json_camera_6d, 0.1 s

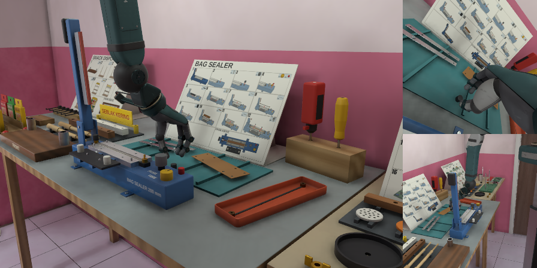R -73 48 909, 1 96 27, 80 -17 58, 26, tips 15 26 124, 23 67 125, 6 67 125. Base. Camera 1138, -1 -96 -26
{"arm": {"position": [-0.073, 0.048, 0.909], "rotation": [-0.602, -0.207, 0.771, 0.799, -0.166, 0.578], "gripper": 0.026, "thumb": [0.015, 0.026, 0.124], "index": [0.023, 0.067, 0.125], "middle": [0.006, 0.067, 0.125]}, "base": [0.000, 0.000, 0.000]}

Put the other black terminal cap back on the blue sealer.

{"arm": {"position": [-0.072, 0.054, 0.910], "rotation": [-0.602, -0.203, 0.772, 0.798, -0.174, 0.577], "gripper": 0.026, "thumb": [0.015, 0.026, 0.125], "index": [0.023, 0.067, 0.125], "middle": [0.006, 0.067, 0.125]}, "base": [0.000, 0.000, 0.000]}
